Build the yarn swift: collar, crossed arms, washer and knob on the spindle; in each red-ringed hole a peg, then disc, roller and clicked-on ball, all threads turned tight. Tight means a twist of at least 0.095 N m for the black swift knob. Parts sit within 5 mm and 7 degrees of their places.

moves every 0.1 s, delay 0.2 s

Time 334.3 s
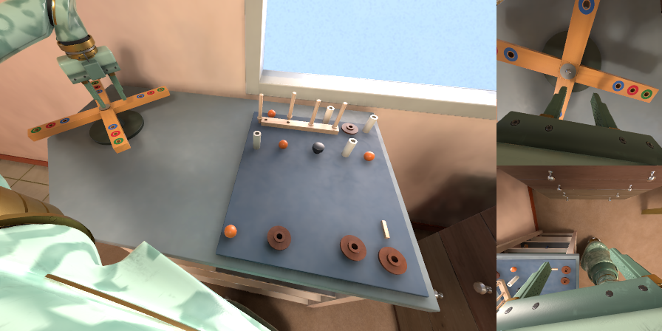C552 R611545250500600500504500400110e621514182 L404582375499600500578501562046e379535305 E530552

L556498489499496499500
L556499489499497499500
L557499489500497499500
L556499489500496500500
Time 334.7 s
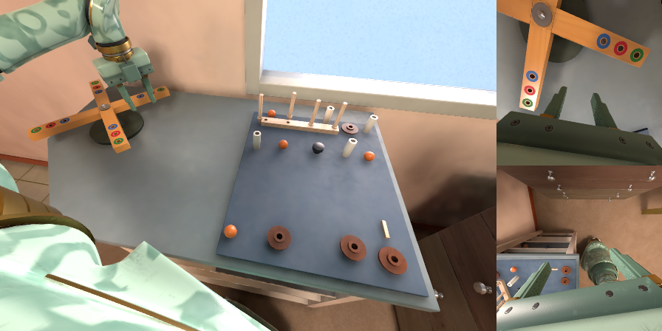C552 R611545250500600500504500400110e621514182 L428581370499600500575501566046e383534310 E530552

L556500489499496500500e526495524
L557501489500496499500e527496523
L556501489500497499500e530498523
L556502489500497500500e535500524
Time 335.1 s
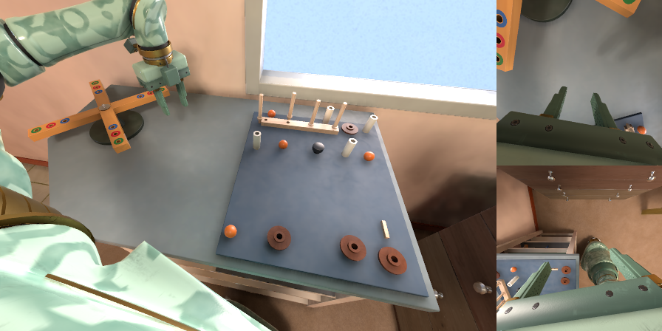C552 R612545250500600500504500400110e621514182 L448581366499600500572501570046e392533319 E530552

L556502490500497500500e537499522
L556503489500496499500
L556504489500496499500
L555505490500496499500
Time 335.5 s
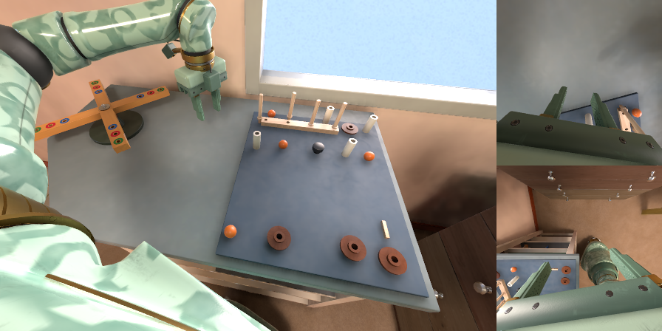C552 R612545250500600500504500400110e621514182 L475583360499600500568500573046e406532329 E530552

L555506490500497499500
L556506489500497500500
L555506489500497500500
L555506489501497499500
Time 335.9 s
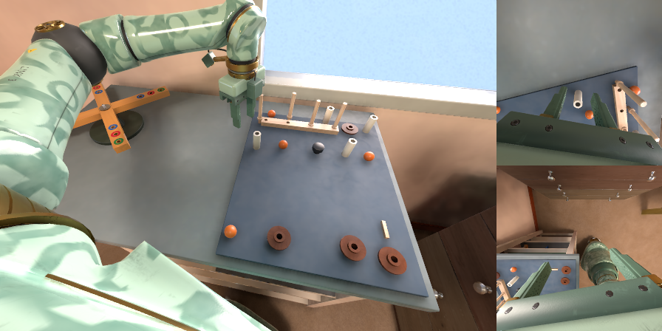C552 R612545250500600500504500400110e621514182 L498585356500600500564500577046e425534336 E530552

L555507490501496499500
L555508490500496499500
L556508490500496499500
L555508490501497499500
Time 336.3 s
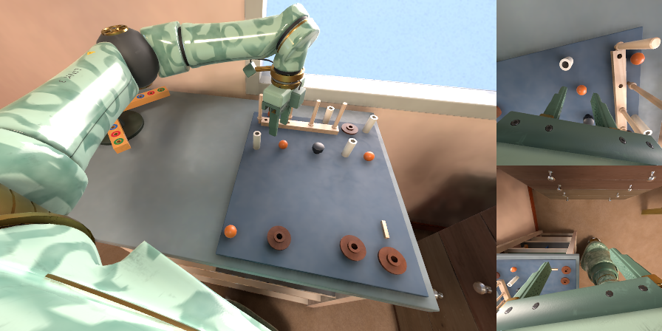C552 R612545250500600500504500400110e621514182 L521588351500600500560500580046e446536339 E530552

L552509490501497500500
L538511493
L522513497501499499500
L509509500501499499500
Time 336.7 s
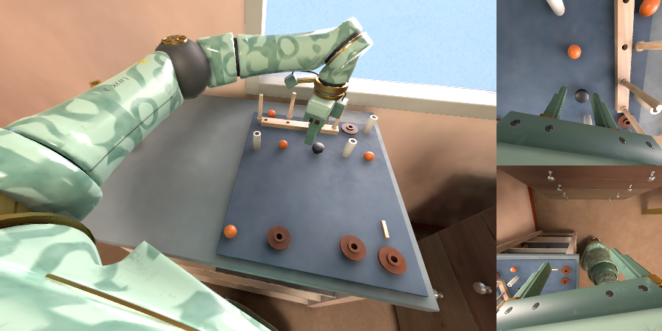C552 R612545250500600500504500400110e621514182 L544592346499600500556500583046e469538334 E530552

L502503501
hold
hold
hold
hold
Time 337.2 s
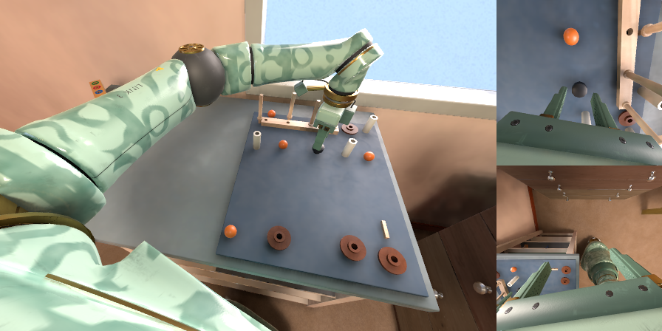C552 R612545250500600500504500400110e621514182 L548595346500600501555499583046e475540332 E530552

hold
L500502499500494500500
L500504499500488500500
L500506500500486500500
L500508500500487500500
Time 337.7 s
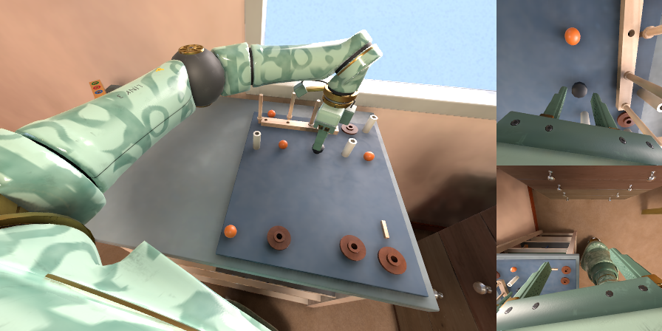C552 R612545250500600500504500400110e621514182 L548596346500600501550499586046e475540332 E530552

L500513500500492500500
L500516499
L499512499500499500500
hold
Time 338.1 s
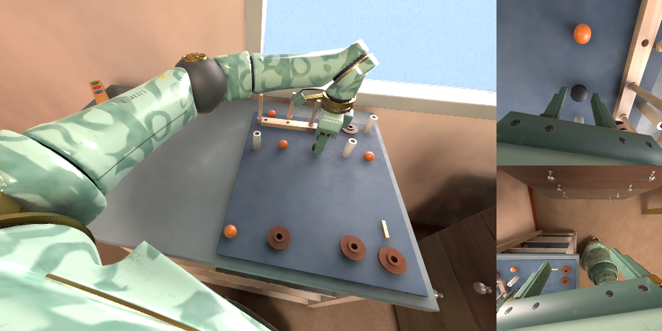C552 R612545250500600500504500400110e621514182 L548600346500600501537499593046e476543331 E530552

hold
hold
L500500500500500500472
hold
hold
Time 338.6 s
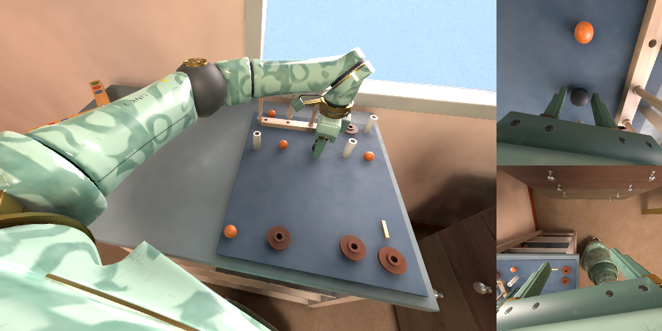C552 R612545250500600500504500400110e621514182 L548602346500600501536499593046e476545331 E530552

hold
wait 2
L497489500
L491479501500498500500
L474476505500493500500
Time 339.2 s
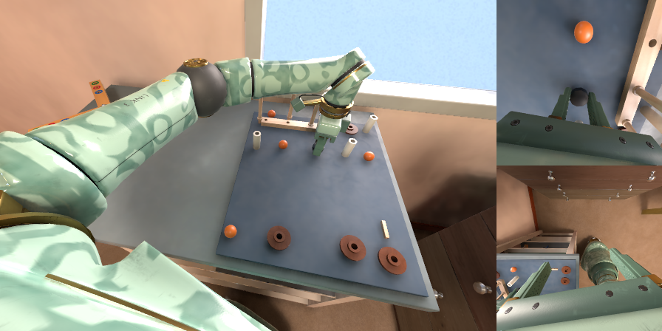C552 R612545250500600500504500400110e621514182 L548602346500600501536499593031e476545331 E530552

L457479508500488500500
L447481511499485500500
L445482511499484500500
L445482511499484501500
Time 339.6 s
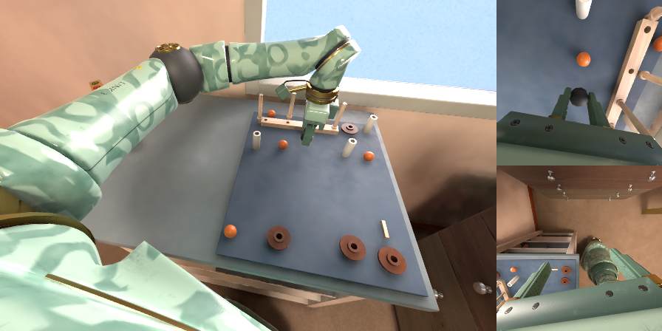C552 R612545250500600500504500400110e621514182 L535593349501600502525498597031e465541335 E530552

L445483510500485501500
L445483511500485501500
L444484511499484501500
L444485511499484501500
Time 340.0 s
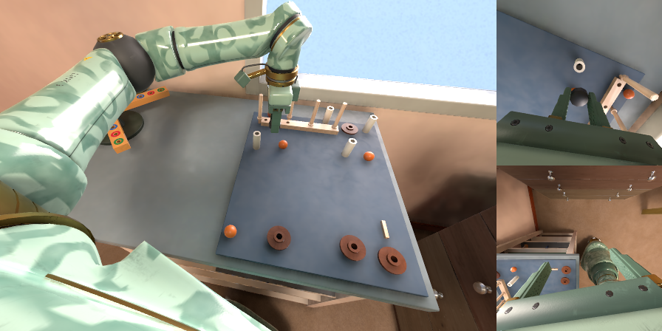C552 R612545250500600500504500400110e621514182 L513586354500600502503498600031e443538339 E530552

L444487511500484501500
L444488511500484500500
L444489512500484500500
L443490512499484501500
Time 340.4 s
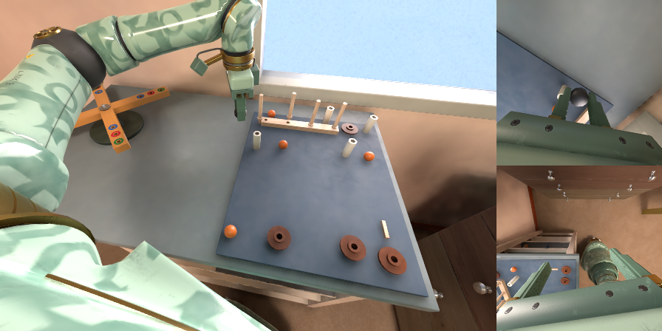C552 R612545250500600500504500400110e621515182 L493581358500600501483499599031e423536336 E530552

L443491511499484501500
L444493511500484500500
L443494511500484500500
L444496511500484501500
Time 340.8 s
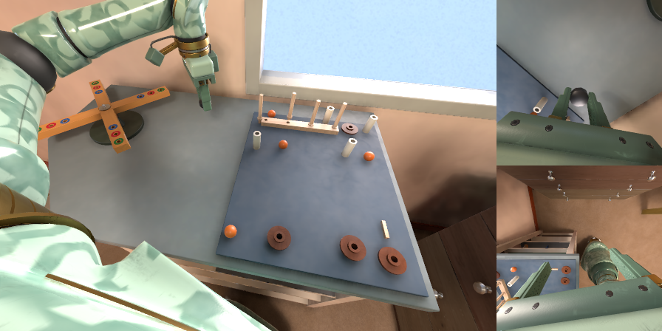C552 R612545250500600500504500400110e621514182 L467576364499600501458499591031e406534329 E530552

L444497512500484501500
L444498512500484501500
L443498512500484500500
L444500511501484500500
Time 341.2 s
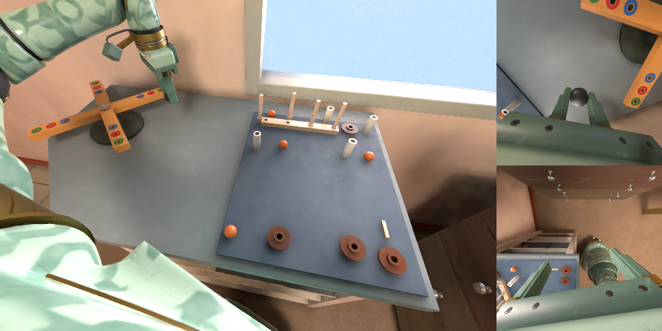C552 R612545250500600500504500400110e621514182 L443575369499600500438499579031e393534320 E530552

L444502511501484501500
L443503511500484501500
L444503511500484501500
L444503512500484500500
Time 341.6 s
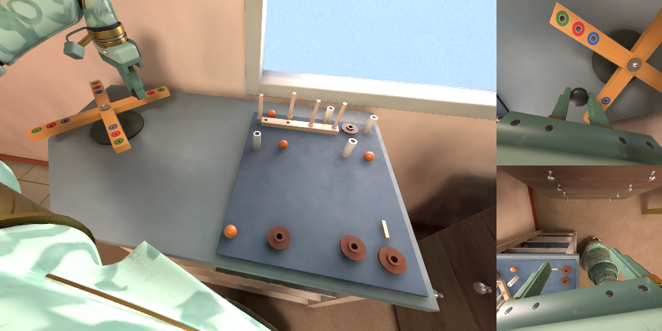C552 R612545250500600500504501400110e621514182 L420575374499600500422499562031e385534312 E530552

L447504511500485500500
L460507508500489501500
L477510505501493501500
L490508502501497501500
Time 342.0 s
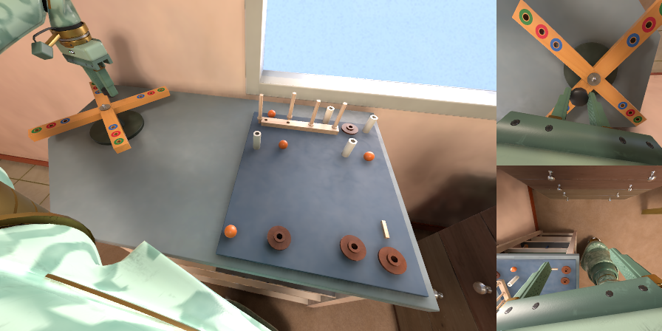C552 R612545250500600500504501400110e621514182 L397577379500600499410500543031e382534309 E530552

L497503501
L500500500
hold
hold
hold
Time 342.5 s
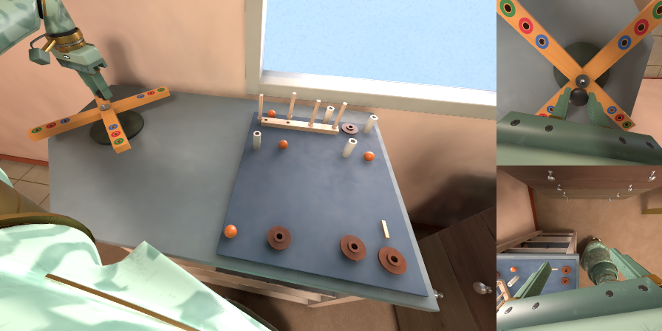C552 R612545250500600500504500400110e621514182 L393580380499600500408499540031e381535308 E530552

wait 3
L497500495
L494501491
L493504491
L495505493
L498504496
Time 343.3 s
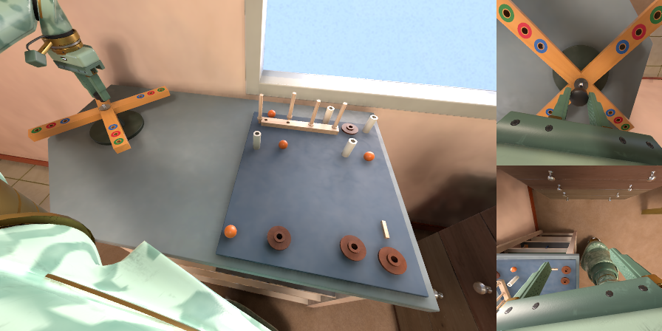C552 R612545250500600500504500400110e621514182 L392580378499600500408499540031e380534306 E530552

hold
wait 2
L499500500
L499502500
L499504500
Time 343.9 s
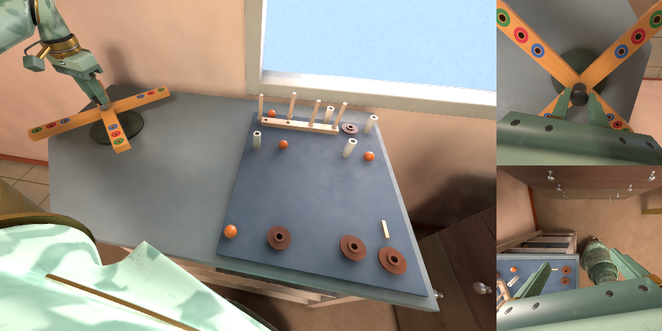C552 R612545250500600500504500400110e621514182 L391582377499600500408499540031e379534305 E530552

L500505499
L500499500
hold
hold
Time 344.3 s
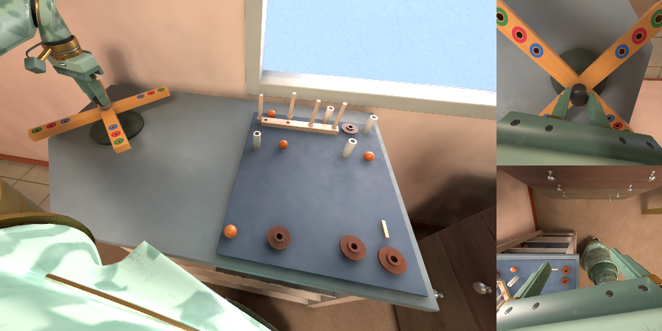C552 R612545250500600500504501400110e621514182 L391583377499600500408499540031e379535305 E530552

L499496500
hold
hold
L500501500
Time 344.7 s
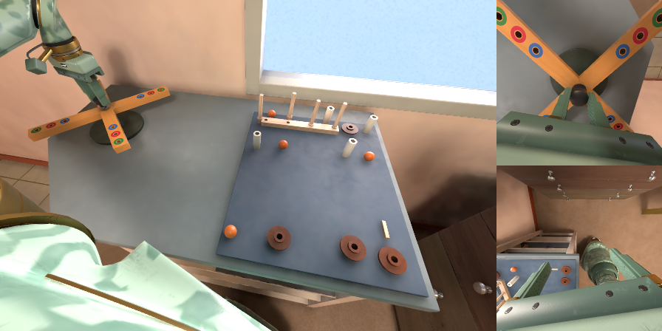C552 R612545250500600500504500400110e621514182 L391583377499600500408499540031e379535304 E530552

L501502501
hold
L499501500
L499500500
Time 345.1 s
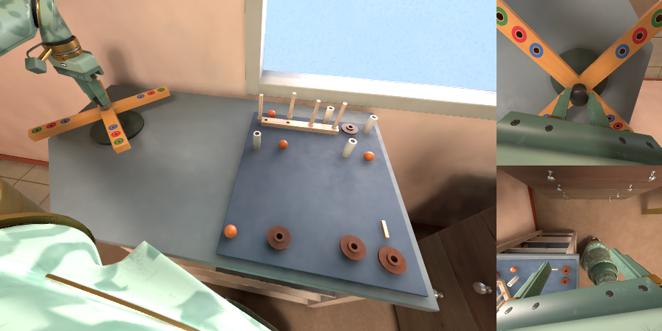C552 R612545250500600500504500400110e621514182 L391583377499600500408499540031e379535305 E530552

hold
L500500499
hold
hold
L500499500
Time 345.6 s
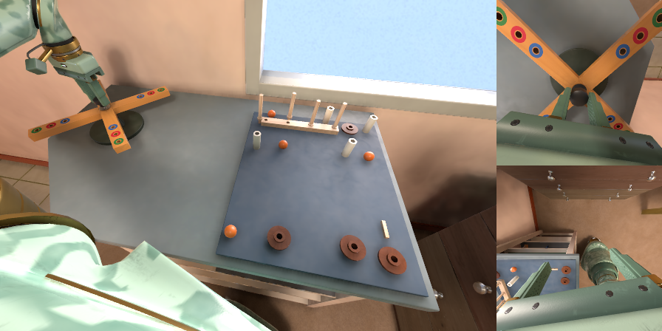C552 R612545250500600500504500400110e621514182 L391583377499600500408499540031e379535305 E530552

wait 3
L500500500500512500500
L500500500500533500500
L500501500500549500500
L500501500500555500500
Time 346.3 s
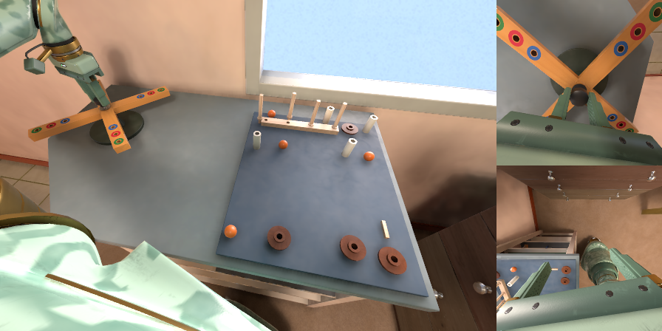C552 R612545250500600500504500400110e621514182 L391583377499600500411499545031e379535305 E530552

L500501500500556500500
L500501500500556501500
L500501500500556501500
L500501500500556500500
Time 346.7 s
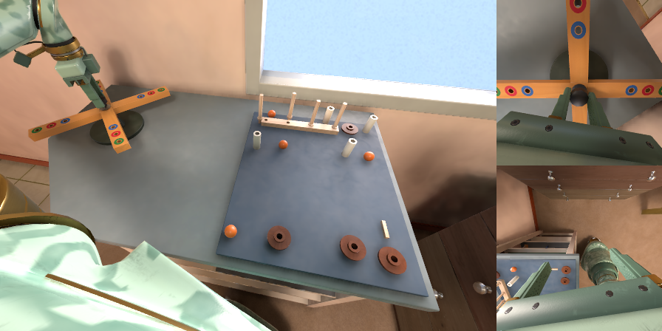C552 R612545250500600500504500400110e621514182 L391584377499600500475500597031e379535305 E530552

L500501500500556500500
L500501500500556501500
L500501500501557501500
L500501499501556500500
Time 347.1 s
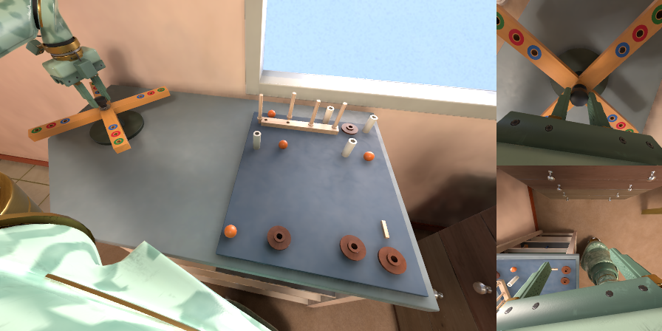C552 R612545250500600500504500400110e621514182 L391584377499600500543501590031e379535305 E530552

L500501499500556501500
L500501499500556501500
L500500499501556500500
L499500499501556500500
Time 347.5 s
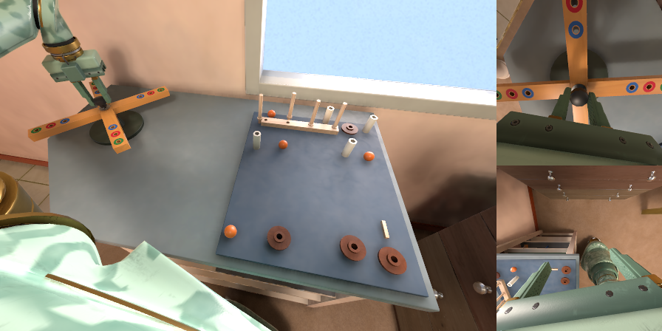C552 R612545250500600500504500400110e621514182 L391584377499600500598501521031e379535305 E530552

L499501499500556501500
L499501499500556501500
L499500499501556500500
L499500500500556500500
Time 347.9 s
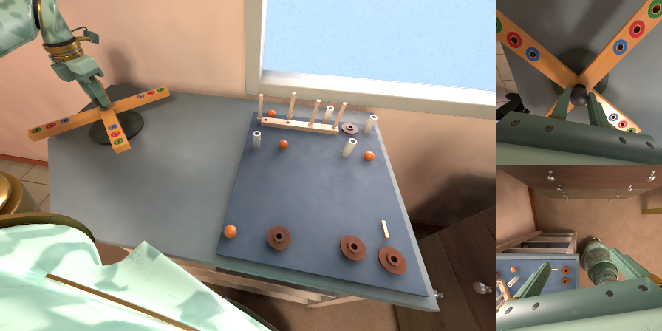C552 R612545250500600500504500400110e621514182 L391584377499600500583501444031e379535305 E530552

L499501500500556501500
L499501500501556501500
L498501500500556500500
L498501500500556500500
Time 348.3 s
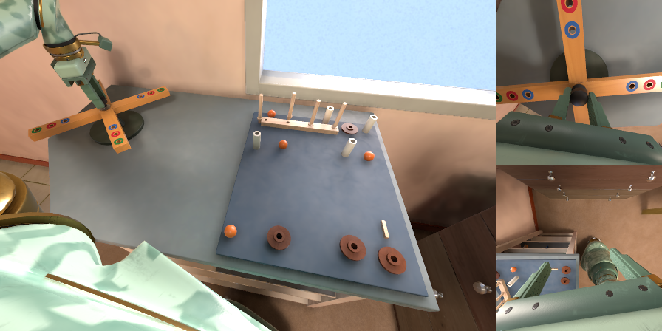C552 R612545250500600500504500400110e621514182 L391584377499600499517500401031e379535305 E530552

L498500500501556501500
L498501500501556501500
L499501501500544500500
L499501501501523500500
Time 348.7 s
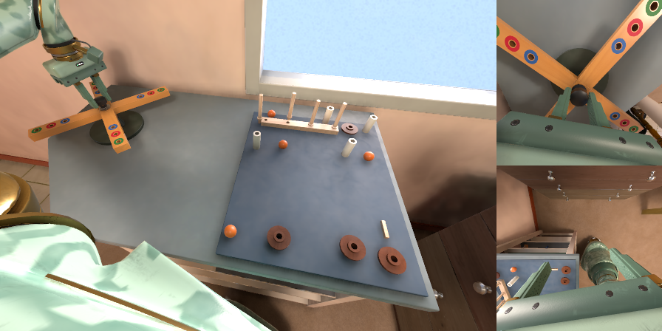C552 R612545250500600500504500400110e621514182 L391584376499600499441499420031e379534305 E530552

hold
hold
hold
L500500500500500500500
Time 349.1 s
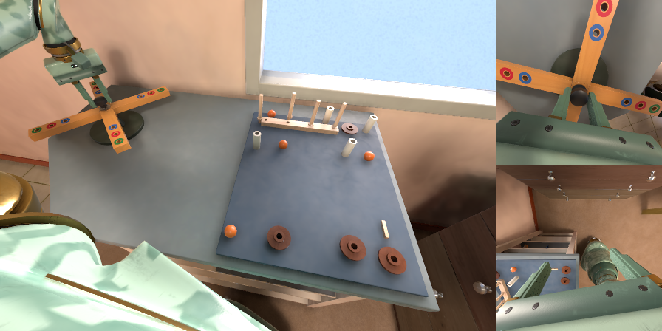C552 R612545250500600500504500400110e621514182 L391584377499600499419499441031e379534305 E530552

hold
hold
hold
L499500500500500500510
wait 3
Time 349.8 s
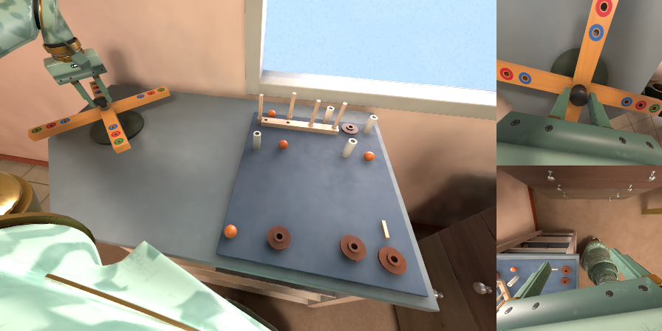C552 R612545250500600500504500400110e621514182 L391584376499600499419499442034e379534305 E530552

L500499500501491500500
L500500500501469500500
L499500500501451500500
L499500500500443500500
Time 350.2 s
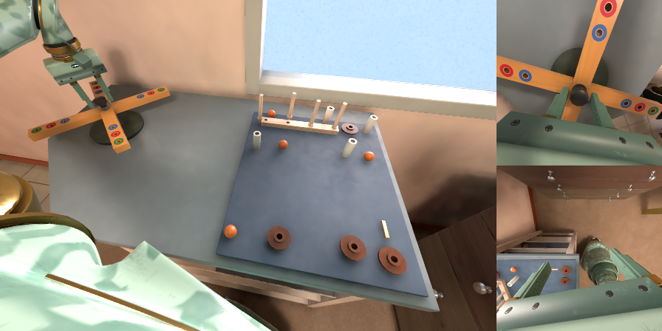C552 R612545250500600500504500400110e621514182 L391584377499600500425499434041e379534305 E530552

L500499500500443500500
L500499500500443499500
L500500500501443499500
L500500499501442500500
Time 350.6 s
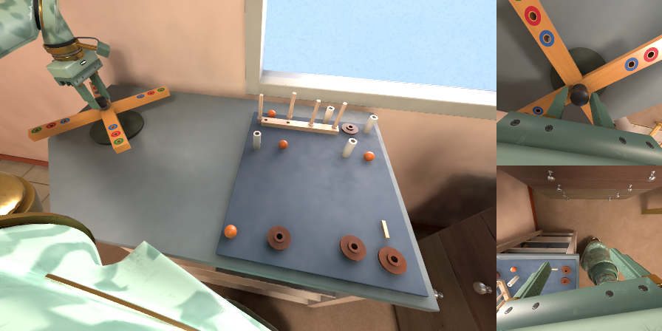C552 R612545250500600500504500400110e621514182 L391584377498600500496500400041e379534305 E530552

L500500499500442500500
L500499500500442500500
L500499500500443500500
L500499500501443500500
